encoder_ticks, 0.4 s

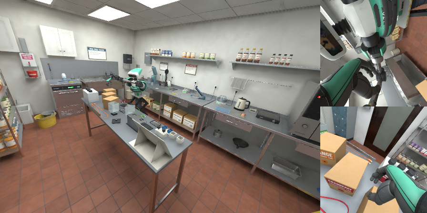R joints 111 66 -78 116 -92 75 -129, 487 -177 1133, -3 23 -97, 99 11 0, 31, tips 15 24 125, 24 70 126, 6 70 125, -10 40 66, -21 39 60. L joints 124 42 -98 114 5 54 24, 309 -94 1215, 10 -95 -31, 99 11 -3, 31, tips 15 -24 124, 24 -70 126, 6 -69 125, -10 -40 66, -22 -39 60. Torso joints 244. Base. Camera 1372 1922 1679, -68 -62 -38, -70 71 9
3315,2801,1157,3370,997,2904,581,31,15,24,125,24,70,126,6,70,125,-10,40,66,-21,39,60,3462,2531,931,3341,2102,2661,2326,31,15,-24,124,24,-70,126,6,-69,125,-10,-40,66,-22,-39,60,244,0,0,2048

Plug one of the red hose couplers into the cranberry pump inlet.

3316,2800,1158,3369,998,2905,581,31,15,24,125,24,70,126,6,69,125,-10,40,66,-21,39,60,3574,2421,901,3312,1809,2920,2488,31,15,-23,124,24,-69,126,6,-69,125,-10,-40,67,-21,-40,60,243,0,0,2048
